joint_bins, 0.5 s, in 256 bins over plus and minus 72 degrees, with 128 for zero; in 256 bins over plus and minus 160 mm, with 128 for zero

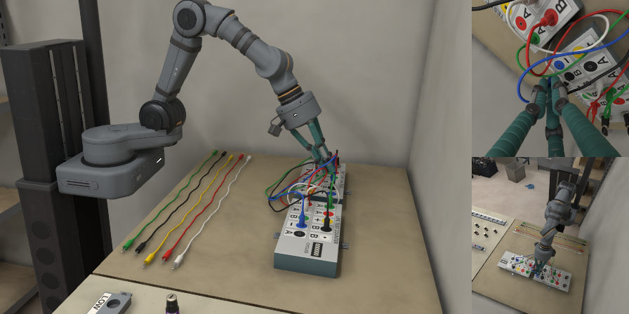R joints -36 43 15 109 -4 28 -104, 661 40 931, 52 -4 -85, -85 3 -52, 8. Torso joints 641. Base. Camera 670 -971 1340, -23 90 -36, 97 25 1

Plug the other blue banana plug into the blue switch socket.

128 129 127 135 133 121 126 0 128 128 128 128
